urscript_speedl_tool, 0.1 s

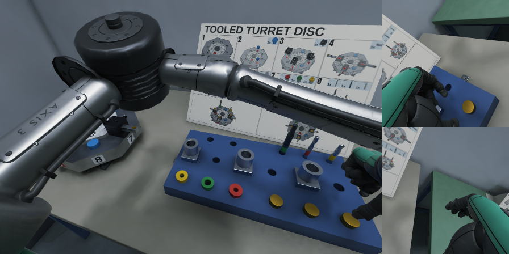R 473 78 85, -1 100 0, 67 0 74, 96, tips 15 -12 123, 21 106 124, 4 106 125, -13 107 122, -28 104 102. L 298 305 136, -1 100 1, -73 0 -68, 25, tips 15 -19 124, 15 -74 125, 6 -44 74, -10 -41 66, -21 -39 60. Base. Head 17 32. Camera 385, -3 64 76, 100 5 0

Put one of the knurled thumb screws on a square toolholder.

speedl(in_tool([0.000, 0.000, 0.000, 0.00, 0.00, 0.00]), a=5) # right
rq_move(0) # right
set_thumb([0.000, 0.000, 0.000]) # right
set_index([0.000, 0.000, 0.000]) # right
set_middle([0.000, 0.000, 0.000]) # right
set_ring([0.000, 0.000, 0.000]) # right
set_little([0.000, 0.000, 0.000]) # right
speedl(in_tool([0.018, -0.004, 0.104, 0.00, 0.00, 0.00]), a=5) # left
rq_move(188) # left
set_thumb([0.000, 0.000, 0.000]) # left
set_index([0.000, 0.000, 0.000]) # left
set_middle([0.000, 0.000, 0.000]) # left
set_ring([0.000, 0.000, 0.000]) # left
set_little([0.000, 0.000, 0.000]) # left
set_base([0.000, 0.000, 0.00])
set_head([0.00, 0.00])
